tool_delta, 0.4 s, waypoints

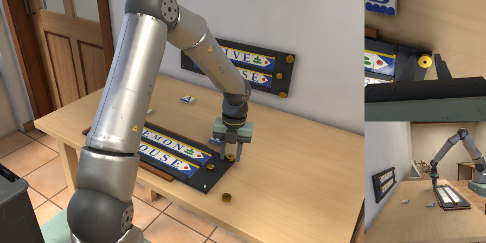R 148 621 789, 0 100 0, 96 0 -27, 36. Base. Camera 1512, 0 53 85, 100 0 0

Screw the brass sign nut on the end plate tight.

R500500500500501399500 B500500500
